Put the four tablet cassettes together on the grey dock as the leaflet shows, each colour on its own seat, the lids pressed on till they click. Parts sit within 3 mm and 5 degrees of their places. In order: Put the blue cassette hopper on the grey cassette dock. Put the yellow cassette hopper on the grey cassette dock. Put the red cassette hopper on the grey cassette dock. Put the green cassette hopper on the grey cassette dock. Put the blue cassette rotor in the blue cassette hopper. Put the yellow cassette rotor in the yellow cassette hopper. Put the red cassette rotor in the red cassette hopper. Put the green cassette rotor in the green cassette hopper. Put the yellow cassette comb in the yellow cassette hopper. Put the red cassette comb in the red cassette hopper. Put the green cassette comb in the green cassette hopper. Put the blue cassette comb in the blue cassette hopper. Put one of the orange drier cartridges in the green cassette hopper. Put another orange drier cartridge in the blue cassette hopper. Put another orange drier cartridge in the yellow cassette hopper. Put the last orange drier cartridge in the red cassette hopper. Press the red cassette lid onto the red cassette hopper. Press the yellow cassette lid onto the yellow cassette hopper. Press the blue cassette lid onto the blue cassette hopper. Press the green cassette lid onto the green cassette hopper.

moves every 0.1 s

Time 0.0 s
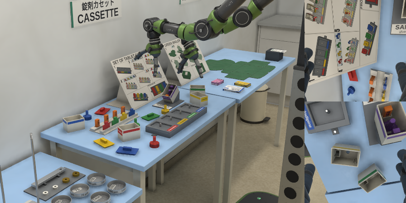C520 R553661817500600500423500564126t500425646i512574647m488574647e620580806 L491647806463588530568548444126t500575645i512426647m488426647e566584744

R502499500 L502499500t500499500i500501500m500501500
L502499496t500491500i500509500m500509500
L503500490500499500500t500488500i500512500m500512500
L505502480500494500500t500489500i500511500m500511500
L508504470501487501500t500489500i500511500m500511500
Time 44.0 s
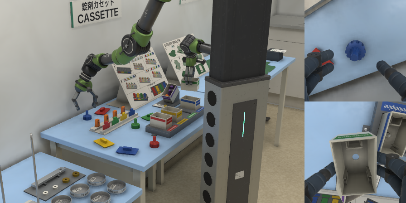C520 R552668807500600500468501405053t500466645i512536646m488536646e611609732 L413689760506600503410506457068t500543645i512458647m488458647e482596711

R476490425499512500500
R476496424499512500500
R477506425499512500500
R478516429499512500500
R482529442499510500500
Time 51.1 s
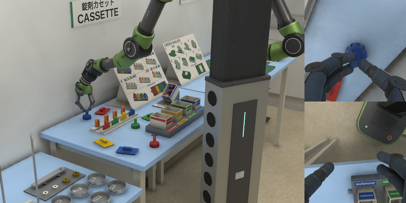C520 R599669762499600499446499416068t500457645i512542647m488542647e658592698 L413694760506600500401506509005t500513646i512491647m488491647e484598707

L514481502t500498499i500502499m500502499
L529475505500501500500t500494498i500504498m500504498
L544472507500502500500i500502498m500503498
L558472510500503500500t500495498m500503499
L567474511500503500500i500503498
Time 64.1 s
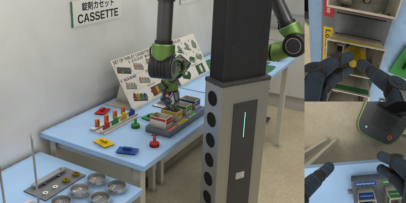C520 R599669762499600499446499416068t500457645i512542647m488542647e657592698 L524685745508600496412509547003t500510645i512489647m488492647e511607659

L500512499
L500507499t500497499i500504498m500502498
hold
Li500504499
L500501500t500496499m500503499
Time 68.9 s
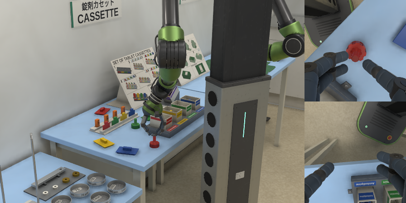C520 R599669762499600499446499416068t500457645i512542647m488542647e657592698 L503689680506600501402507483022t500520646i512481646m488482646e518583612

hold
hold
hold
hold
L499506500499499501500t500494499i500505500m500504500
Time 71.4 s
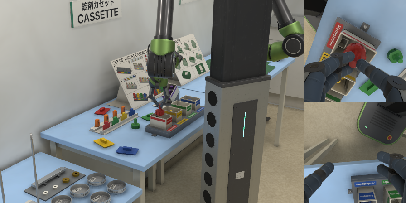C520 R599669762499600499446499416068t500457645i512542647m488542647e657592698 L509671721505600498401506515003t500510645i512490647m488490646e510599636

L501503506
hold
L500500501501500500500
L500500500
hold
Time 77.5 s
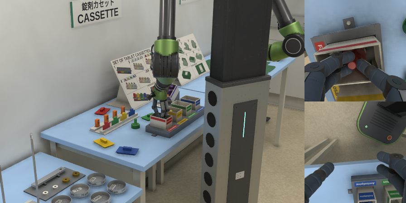C520 R599669762499600499446499416068t500457645i512542647m488542647e657592698 L510689724504600492435509576003t500509645i512491647m488489646e514599635

Lt500498499i500503499
L500501499t500499500i500501500m500501500
Lt500501500i500499500m500499500
Lt500502500i500498500m500497500
Lt500503500i500496500m500496500
Lt500504500i500495500m500495500
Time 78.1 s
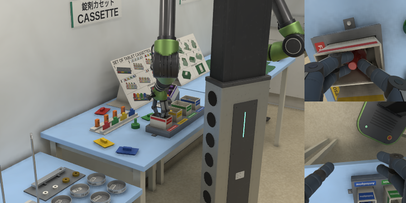C520 R599669762499600499446499416068t500457645i512542647m488542647e657592698 L510689723505600492435509576008t500512646i512488647m488486646e514599635

Lt500509500i500491500m500492500
Li500493500m500495500
Lm500498500
Lt500505500
Li500497500
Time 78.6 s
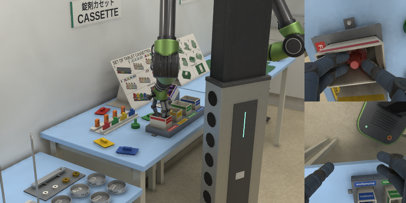C520 R599669762499600499446499416068t500457645i512542647m488542647e657592698 L510689723504600492435509576020t500519645i512482646m488481646e514599635

Lt500504500
Lt500504501
L500497501t500504501i500497501
L500492501t500503501i500498501
L498481501t500498500i500502500m500503500
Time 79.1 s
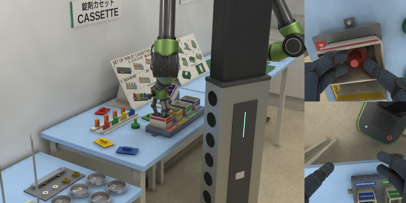C520 R599669762499600499446499416068t500457645i512542647m488542647e657592698 L510687724504600492435509576024t500521645i512480647m488481646e514599635

L493472502t500495499i500504499m500504499
L478471507500498500500t500494499i500504499
L462479513501496501500t500501500i500499500m500498500
L447495518501494501500t500503501m500497501
L438510521502493501500
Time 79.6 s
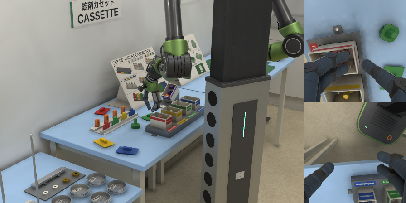C520 R599669762499600499446499416068t500457645i512542647m488542647e657592698 L497679728505600493432508573020t500519645i512482646m488482646e524599637

L440521519502493501500
L447526516502494501500
L463524511
L477519507
L489511502500499501500
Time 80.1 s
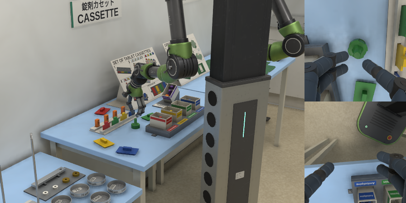C520 R599669762499600499446499416068t500457645i512542647m488542647e657592698 L479688734505600495427506568022t500520646i512481646m488482647e531605653

hold
hold
L500500500
hold
hold
L499507500t500495500i500504500m500505500
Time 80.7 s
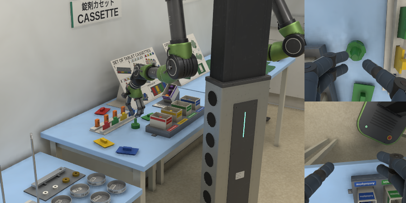C520 R599669762499600499446499416068t500457645i512542647m488542647e657592698 L479689734504600495427506568021t500520646i512481646m488482647e531605654

L499513500
L499516500t500495500i500504500m500505500
L499515500t500495500i500504500m500505500
L500510500t500495500i500504500m500505500
Lt500495500i500504500m500505500
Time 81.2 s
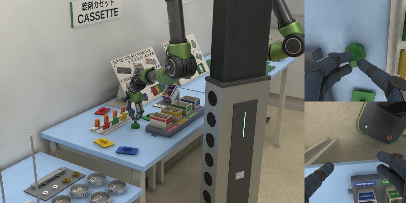C520 R599669762499600499446499416068t500457645i512542647m488542647e657592698 L478695734504600495427506568007t500512646i512487646m488489647e530606656

L500498500t500495500i500504500m500505500
L500492500t500500499i500499500m500506500
L502484500t500498499i500501500m500502499
L505477502t500494498i500503499m500504498
L513467507t500494498m500503498
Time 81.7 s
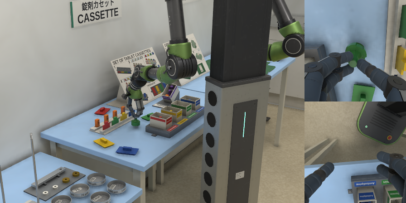C520 R599669762499600499446499416068t500457645i512542647m488542647e657592698 L479689734504600495427506568004t500510646i512488647m488491647e530605654

L523459513
L537457520500501499500t500496499m500504498
L548460525500502499500i500504499
L556467530500503499500t500496498m500505498
L561475533500503500500t500495498i500504498
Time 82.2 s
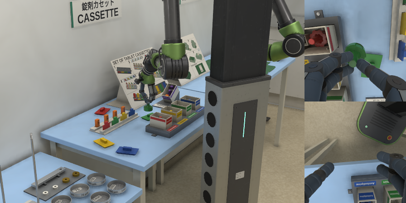C520 R599669762499600499446499416068t500457645i512542647m488542647e657592698 L497673744504600495428506570003t500510646i512488647m488491647e523605650

L564482535500503499500
L566488536500503499500t500495498
L566493536500503499500
L565498535500503499500
L559502532
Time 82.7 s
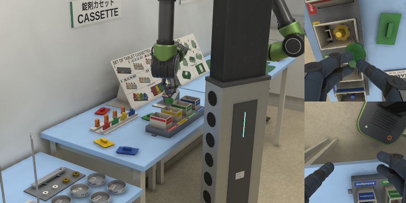C520 R599669762499600499446499416068t500457645i512542647m488542647e657592698 L524669759504600495431506573003t500510645i512489646m488491647e514608663

L551505527500502499500
L537507519
L523507512
L511505505
hold
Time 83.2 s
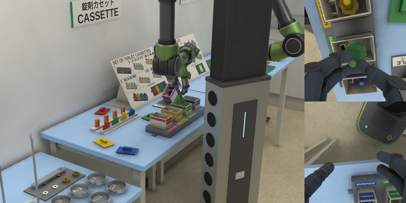C520 R599669762499600499446499416068t500457645i512542647m488542647e657592698 L537672766504600495433506574003t500510645i512489646m488491647e516609675

hold
hold
L499502500500502500500
L498505501499504500500
L499514501
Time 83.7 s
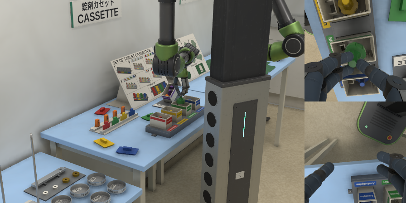C520 R599669762499600499446499416068t500457645i512542647m488542647e657592698 L537673766504600495434507575003t500510645i512489646m488491647e516609675

L499522501
L500528499
L500528499
L500525499
L500521499
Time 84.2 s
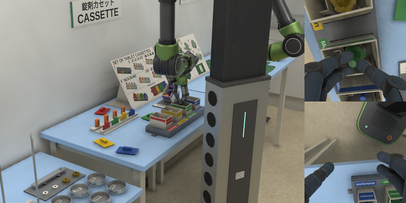C520 R599669762499600499446499416068t500457645i512542647m488542647e657592698 L537684766504600494435507576003t500510645i512489646m488491647e516609677

L500513499
hold
L499503499
hold
hold
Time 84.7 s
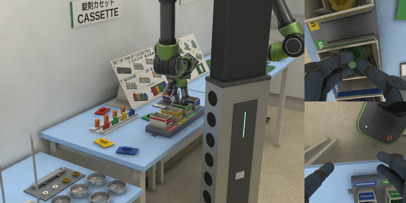C520 R599669762499600499446499416068t500457645i512542647m488542647e657592698 L537686766504600494435507576002t500509645i512489646m488492646e517609678

hold
L500499498
L500496498500498500500
L499496498500486500500
L499496499500472500500
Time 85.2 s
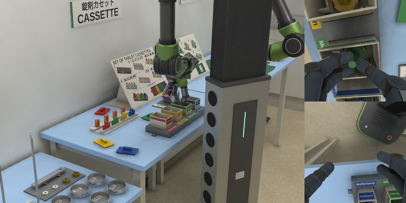C520 R599669762499600499446499416068t500457645i512542647m488542647e657592698 L536685766505600495429507570002t500509645i512489646m488492647e517609677

L498498499500461500500
L498499499500459500500
L499503499500470500500
L499506499500484500500
L500509499
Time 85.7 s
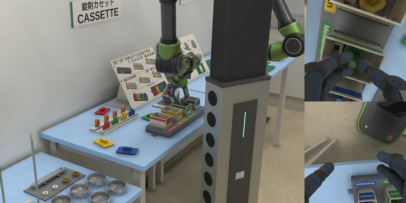C520 R599669762499600499446499416068t500457645i512542647m488542647e657592698 L536686766506600497406507534002t500509645i512489646m488492647e519609683

L500509499
hold
hold
hold
hold
L499501499t500497499i500502499m500502499
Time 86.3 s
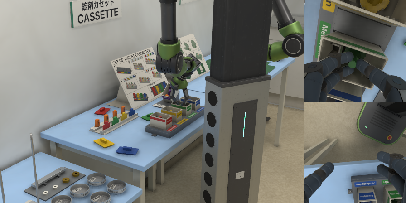C520 R599669762499600499446499416068t500457645i512542647m488542647e657592698 L536688766507600497406507534002t500509645i512489646m488492647e519609684

Lt500500501i500501500m500501500
Lt500502500i500498500m500498500
L500500500t500503500i500497500m500497500
L500497500t500504499i500496500m500496500
L499492500t500508500i500491500m500490500
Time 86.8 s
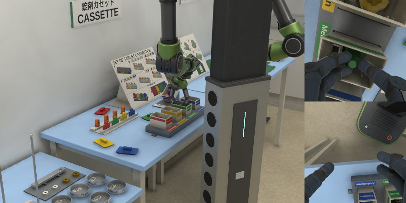C520 R599669762499600499446499416068t500457645i512542647m488542647e657592698 L536688766507600497406507534008t500512645i512486646m488489647e519609684

L497482499t500508500i500491500m500490500
L491474497i500495500m500494500
L475471494500499500500i500500501
L456475490500498500500i500503500
L439484486500497500500
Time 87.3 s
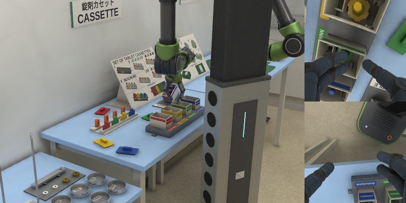C520 R599669762499600499446499416068t500457645i512542647m488542647e657592698 L527678764507600497406507532023t500520645i512480647m488481647e517609679

L430492484500497500500
L426499483500497500500
L424503483500497500500
L424507482500497500500
L424510483500497501500
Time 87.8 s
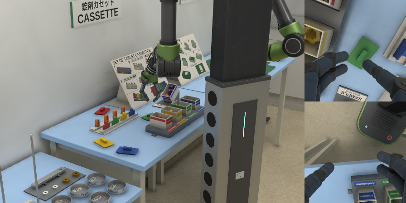C520 R599669762499600499446499416068t500457645i512542647m488542647e657592698 L495678757509600497404509528022t500520645i512481646m488481647e517609669

L425514483500497501500
L427516483500497501500
L433517485500497501500
L443518487500497501500
L458516491
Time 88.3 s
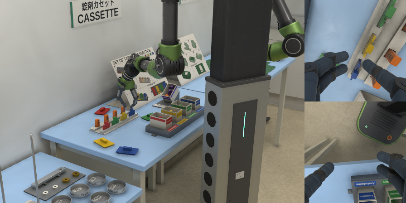C520 R599669762499600499446499416068t500457645i512542647m488542647e657592698 L469684751509600498403509524022t500520645i512481646m488481647e519609673

L474514494
L487509497
hold
hold
hold
L501506499501499500500
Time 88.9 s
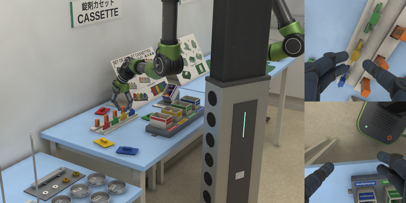C520 R599669762499600499446499416068t500457645i512542647m488542647e657592698 L462688750508600498403509523022t500520645i512481646m488481647e518609676

L501512499
L501515499
L500514499
L500510499
hold
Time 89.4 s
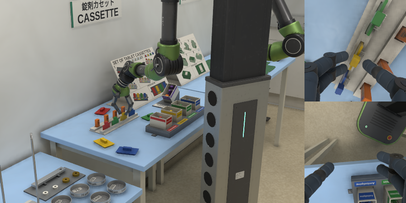C520 R599669762499600499446499416068t500457645i512542647m488542647e657592698 L463693750509600498403509523022t500520645i512481646m488481647e517609676

hold
hold
hold
Lt500495500i500504500m500505500
hold
Li500504500m500505500
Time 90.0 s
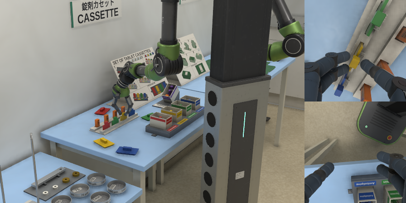C520 R599669762499600499446499416068t500457645i512542647m488542647e657592698 L463694750508600498403509523015t500516645i512484646m488485647e517609677

Lt500495500i500504500m500506500
Lt500495500i500504500m500505500
Lt500495500i500504500m500506500
Lt500495500i500504500m500506500
Lt500499500i500501500m500502499
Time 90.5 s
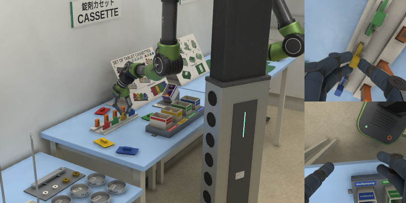C520 R599669762499600499446499416068t500457645i512542647m488542647e657592698 L463694750508600498403509523006t500512646i512488647m488490648e517609677

Lt500496498i500503499m500504498
Lt500495497i500504498m500504497
L500498500t500493497i500505498m500506498
L500495500t500494498
L500489500m500506498
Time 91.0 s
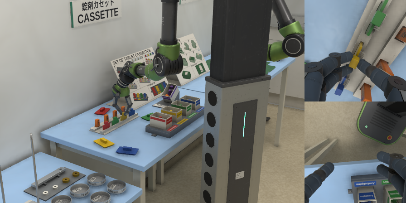C520 R599669762499600499446499416068t500457645i512542647m488542647e657592698 L463693750508600498403509523005t500511645i512488646m488490647e517609676

L501482500500499500500
L505477500501493501500
L511476499503483502500
L518478498504472502500
L523480497506464502500
